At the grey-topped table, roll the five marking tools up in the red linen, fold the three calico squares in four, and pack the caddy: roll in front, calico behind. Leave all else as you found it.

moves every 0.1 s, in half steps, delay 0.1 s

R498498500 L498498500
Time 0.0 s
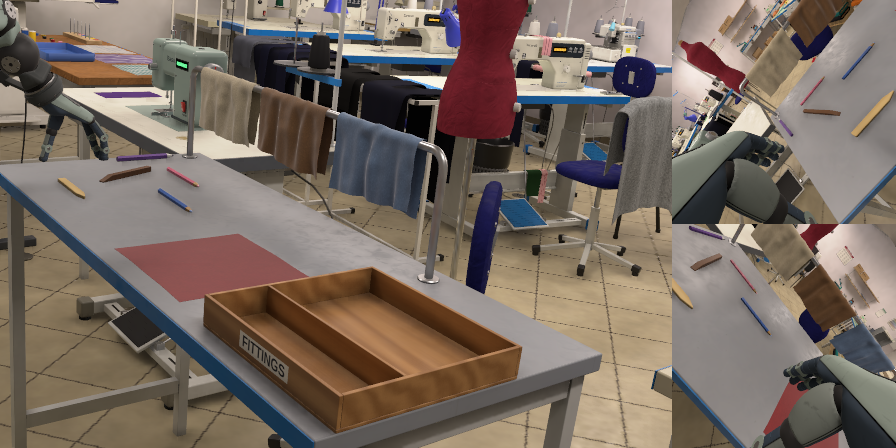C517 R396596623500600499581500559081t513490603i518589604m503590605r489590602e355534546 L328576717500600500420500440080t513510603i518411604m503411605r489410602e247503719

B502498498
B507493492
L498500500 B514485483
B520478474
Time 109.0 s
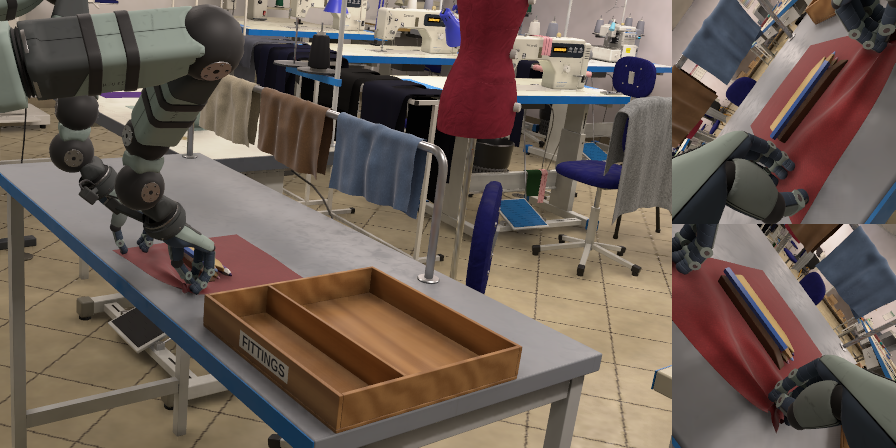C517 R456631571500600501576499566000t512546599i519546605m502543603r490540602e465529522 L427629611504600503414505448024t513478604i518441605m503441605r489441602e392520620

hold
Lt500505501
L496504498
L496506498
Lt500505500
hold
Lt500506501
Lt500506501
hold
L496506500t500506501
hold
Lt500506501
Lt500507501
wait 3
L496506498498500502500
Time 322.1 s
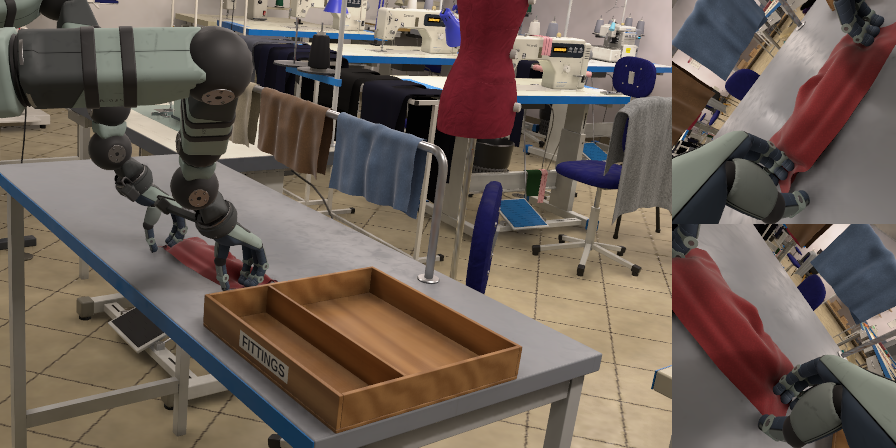C517 R474631578501600501572499569024t512521605i518557605m503557605r489558602e470535511 L440629616501600501418501443024t512479605i517442605m503443605r490442602e388527628

L496504500
Lm500498500
Ri499502501m500501501 Li501499501
L498504500
hold
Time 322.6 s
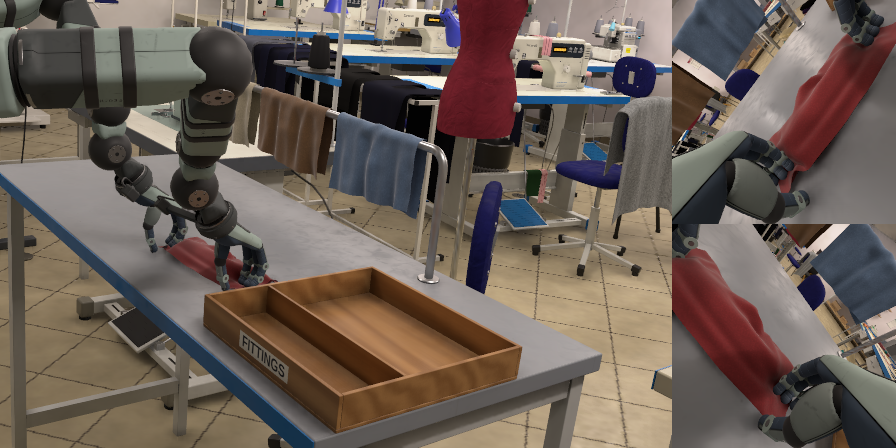C517 R474631578501600501572499569024t512521605i517557605m503557605r489558602e470535511 L439629616501600501418501443024t512479605i518442605m503442605r490442602e388527628

Ri500502500
L498506498498500502500i500499500m500500501
Rm500502500
Lm500501500
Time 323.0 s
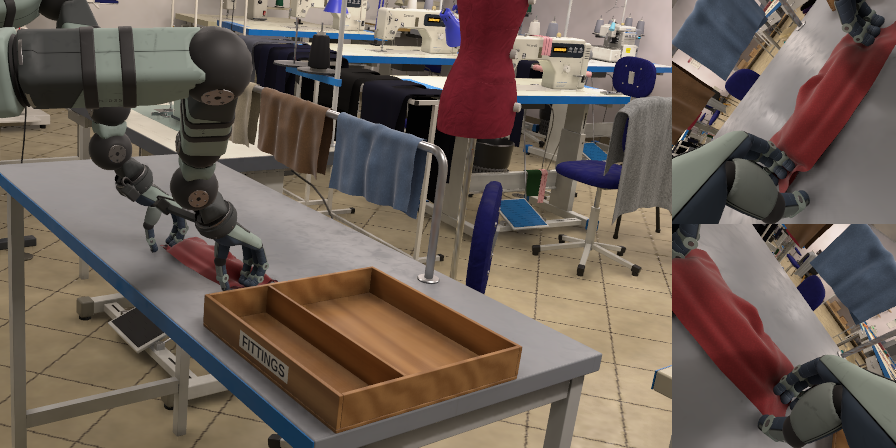C517 R474631578501600501572499569024t513521605i517558605m503557605r489558602e470535511 L440629616501600500418501443024t512479605i518443605m503442605r490442602e388527628

hold
Li500498500
Ri501502501
Rm501501501
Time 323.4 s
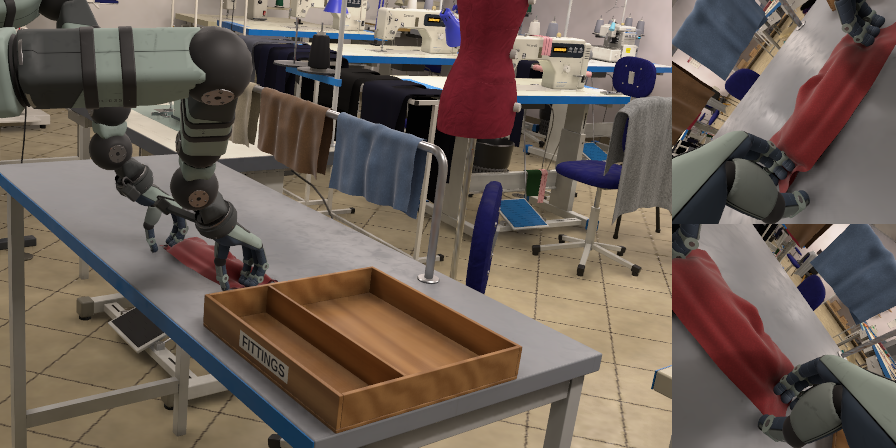C517 R474631578500600501572499569025t513521605i517558605m503558605r489558602e470535511 L440629616501600500418501443024t512479605i518443605m503442605r490442602e388527628

Li500498501m500500501
hold
Rm500501501
hold
